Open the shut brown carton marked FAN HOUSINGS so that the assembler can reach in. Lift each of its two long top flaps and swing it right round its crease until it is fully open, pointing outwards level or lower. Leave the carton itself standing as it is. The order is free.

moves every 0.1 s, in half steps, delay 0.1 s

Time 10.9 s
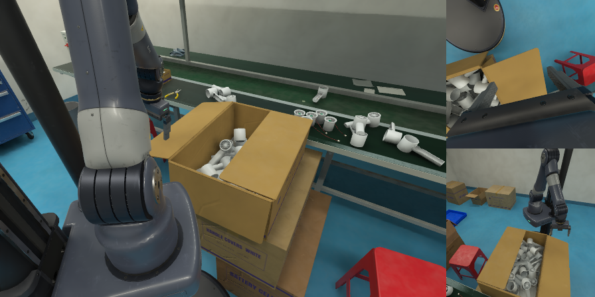C538 R444611414490599505413488548110e454490353

R601510441482500467500
R601508441480500466500
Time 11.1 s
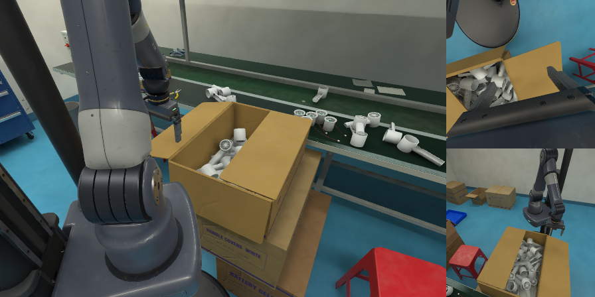C538 R455612408502600499412502548110e455490352

R601508441480500466500
R604508441482500467500
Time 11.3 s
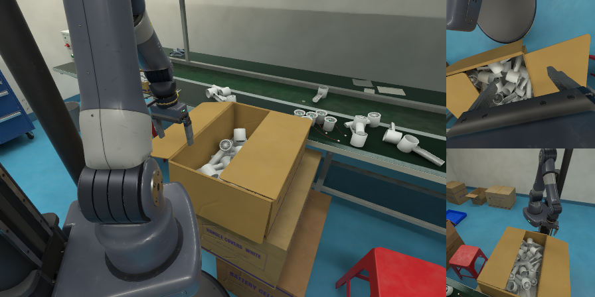C538 R466613402514599492413516547110e457490352

R605508439482500467500
R605508439482500467500
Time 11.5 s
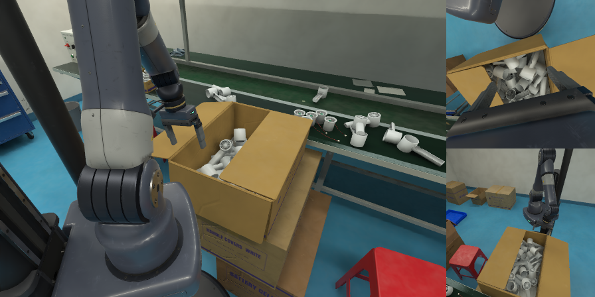C538 R474613397523597487415526546110e458490352

R605510439482500467500
R601510441484500471500
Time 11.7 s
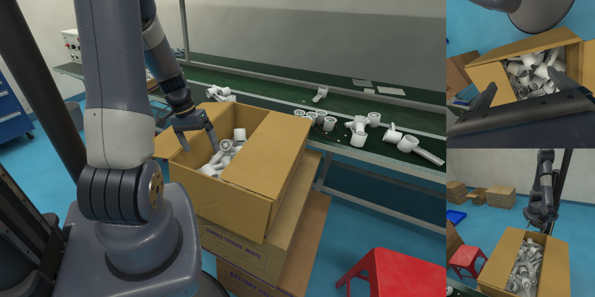C538 R488615390537591479420542544110e461491355

R579508452488500477500
R555504466491500484500
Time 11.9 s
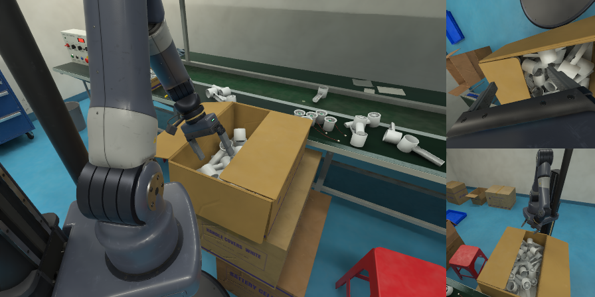C538 R499616384545585475425552541110e464493357

R529502480494500490500
R509502491
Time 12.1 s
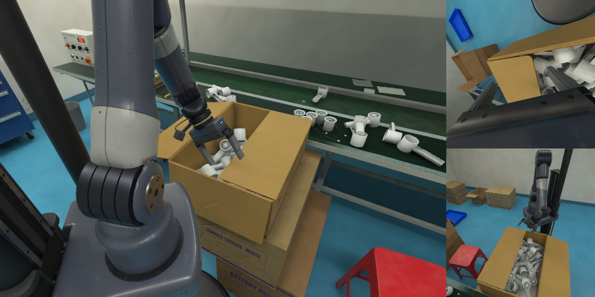C538 R504616381550582472428557540110e465493358

hold
hold
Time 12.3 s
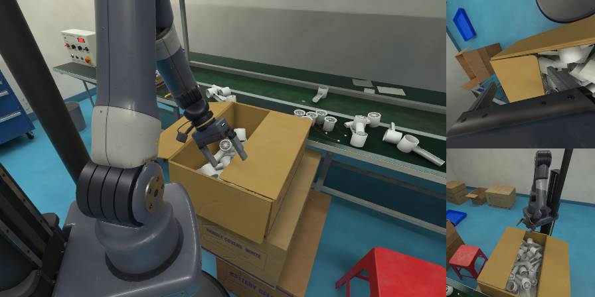C538 R504616381551582472429558539110e465493358

R511516492
R524532486
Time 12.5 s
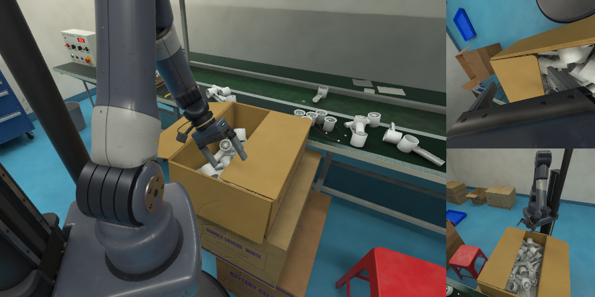C538 R504616381551582472429558539110e466494359

R532536483
R529526484
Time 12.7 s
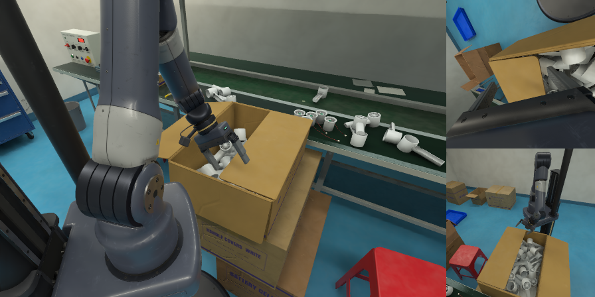C538 R507620379551582472429558539110e468495361

R520492488
R511454492
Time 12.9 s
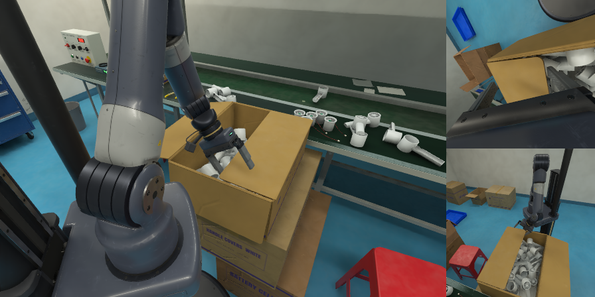C538 R511623378550582472428558539110e471496362

R511426492
R518412487
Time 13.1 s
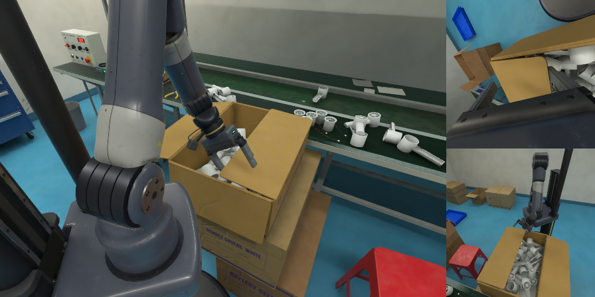C538 R511616377550582472428557539110e469492354

R531406481
R543404476
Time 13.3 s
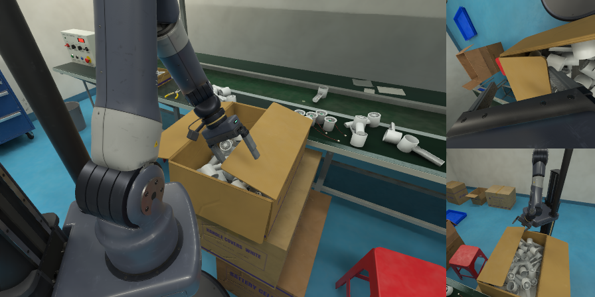C538 R514606376550582472428557539110e467488344

R553412470
R566418463
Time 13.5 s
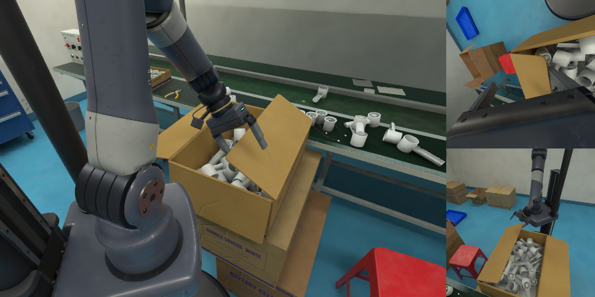C538 R519596373550582472428557540110e465485335

R574430457
R581442453
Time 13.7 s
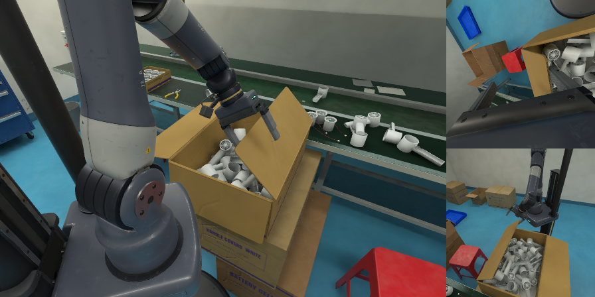C538 R526588369550582472428557540110e464484329

R586454452
R592468450
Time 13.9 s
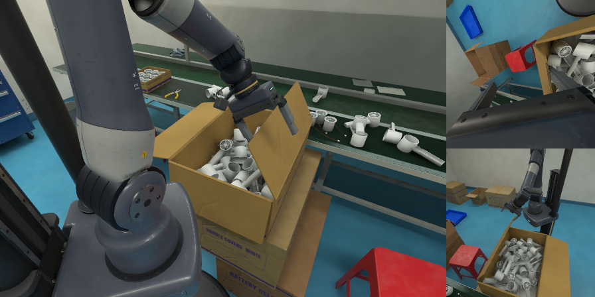C538 R535582364550582472428557540110e464484326

R593482448499498497500
R595496448
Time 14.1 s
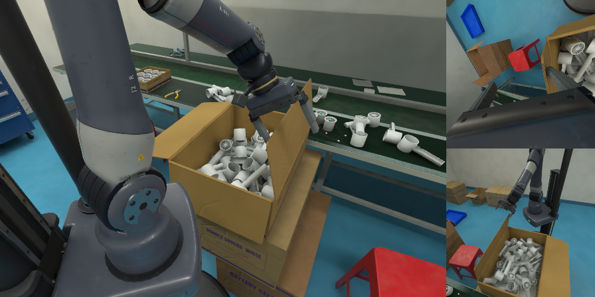C538 R545579358550582472428557539110e466484326

R595514448
R590528449
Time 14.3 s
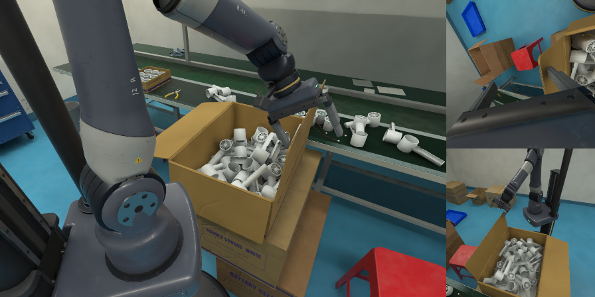C538 R556580353550582472428557539110e471485328

R586544452
R579558457
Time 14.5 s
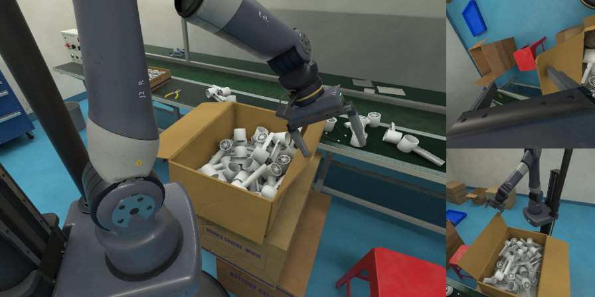C538 R566583347550582472428557539110e478487329

R571574462
R561584465
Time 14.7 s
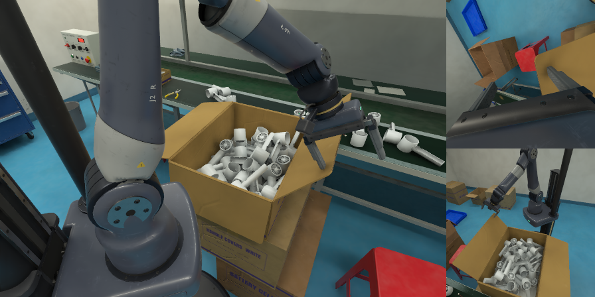C538 R574590342550582472428557539110e487490331

R549592472
R537600479
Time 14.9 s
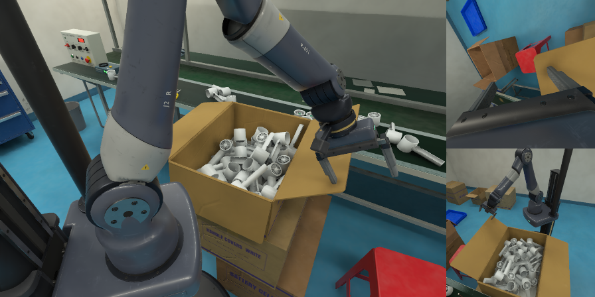C538 R581599339550582472428558539110e496494333

R522604489
R509604496
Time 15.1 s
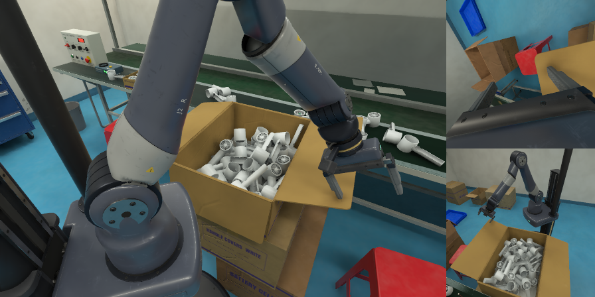C538 R584611337550582472428558539110e505500335

R500584500
R493562501
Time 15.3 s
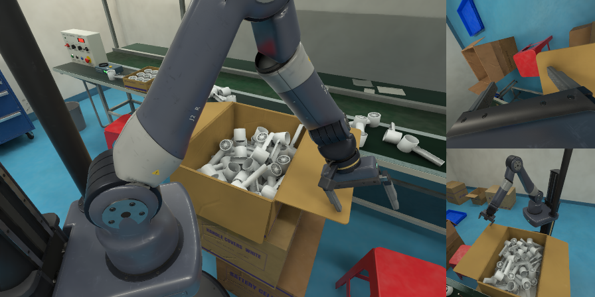C538 R585621336550582472428558539110e511505337

R492530502
R495510502
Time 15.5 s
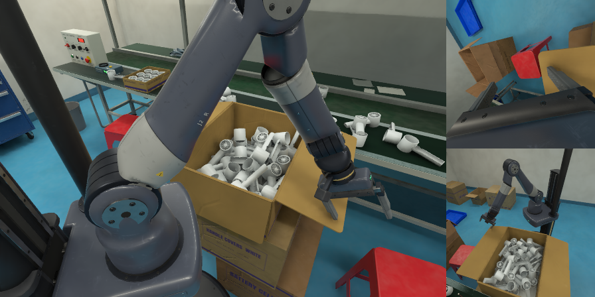C538 R585627337551582472428558539110e514507338

hold
hold
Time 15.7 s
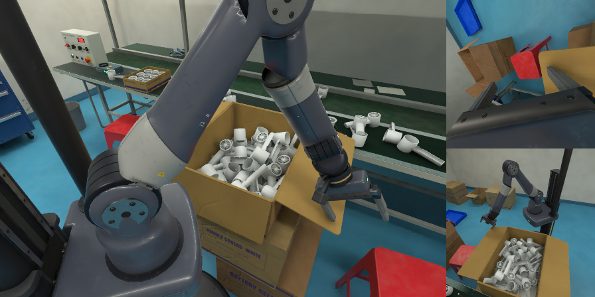C538 R585627337551581472428558539110e514507338

hold
hold
R496478491
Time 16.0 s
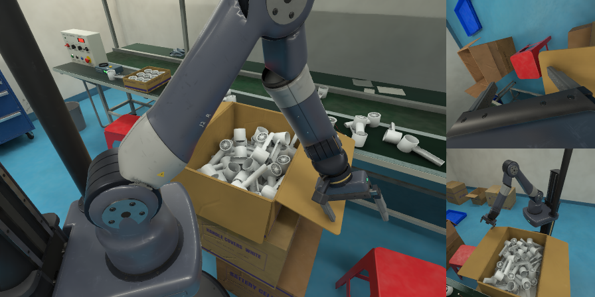C538 R584627337551582472428558539110e514507338

R491454484
R486426476
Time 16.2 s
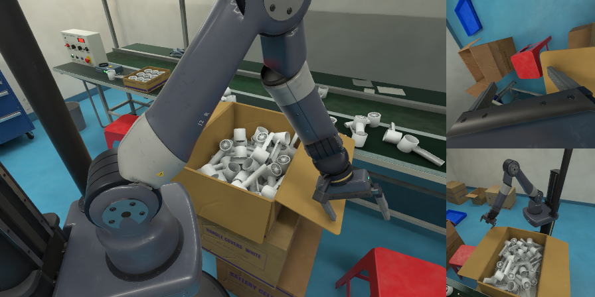C538 R584623335551582472428558539110e510504336

R482408470
R481402464500502500500
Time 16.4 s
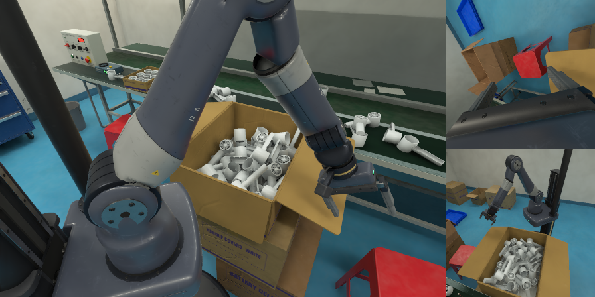C538 R582613332551582472428558539110e503498332

R481404464
R485422473500500500500
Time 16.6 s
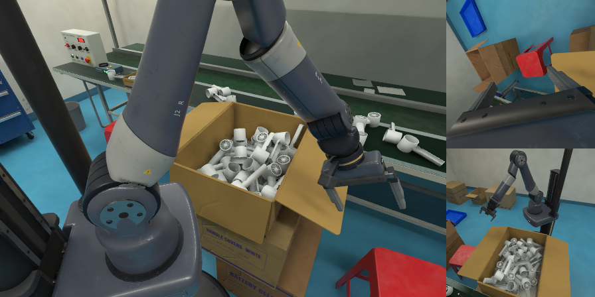C538 R580605329551582472428558539110e499495330

R488444480
R494472490
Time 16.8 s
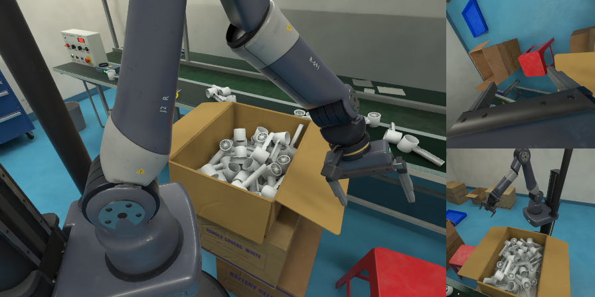C538 R579596326551582472428558539110e489490326

R497490496
hold
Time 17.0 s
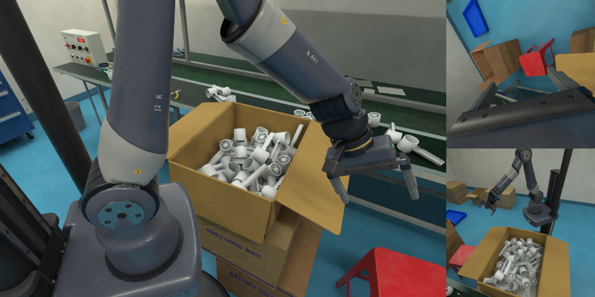C538 R578595326551582472428558539110e488489326

hold
hold
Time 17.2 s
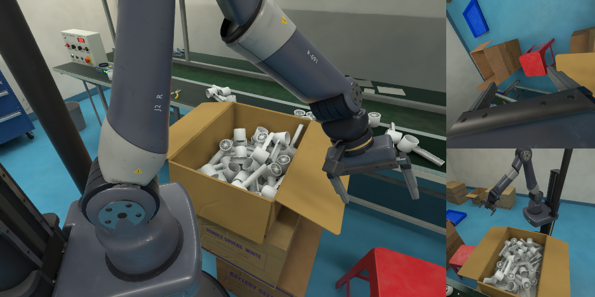C538 R578595326551582472428558539110e488489326

hold
hold
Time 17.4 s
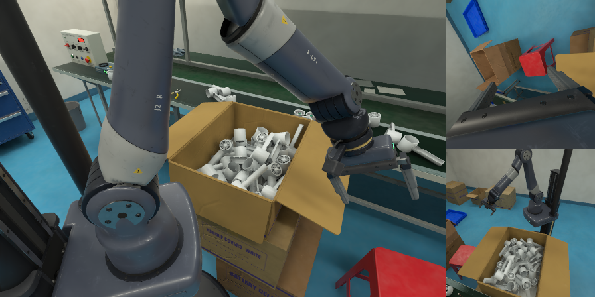C538 R578595326551582472428558539110e489490326

hold
hold
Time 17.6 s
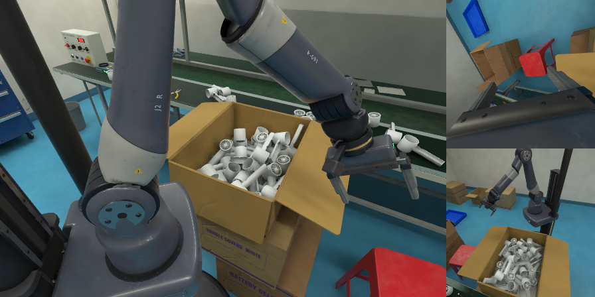C538 R578595326551582472428558539110e489490326

hold
hold
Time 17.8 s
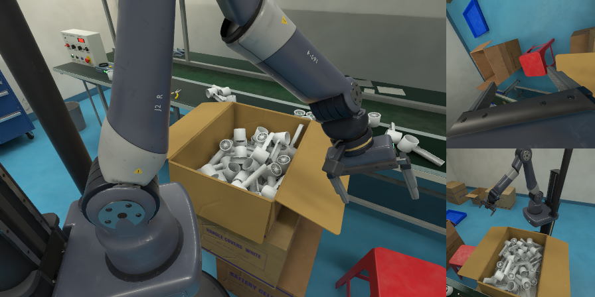C538 R578595326551582472428558539110e489490326

done
